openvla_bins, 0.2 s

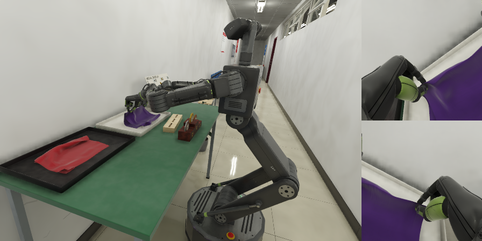R -271 -116 1378, -43 88 20, -87 -47 15, 0, tips 16 40 124, 16 54 125, 7 45 64, -10 42 57, -22 42 52. L -324 -63 1217, -38 85 36, 87 46 -16, 0, tips 15 -40 123, 16 -55 124, 7 -45 62, -11 -43 56, -22 -42 51. Base. Camera 1235, 6 -94 -33

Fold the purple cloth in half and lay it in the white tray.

112 144 139 129 125 134 0 128 128 128 129 127 127 128 128 128 128 128 128 128 128 128 112 144 138 130 126 133 0 128 128 128 128 128 128 128 128 128 128 128 128 128 128 128 128 128 128
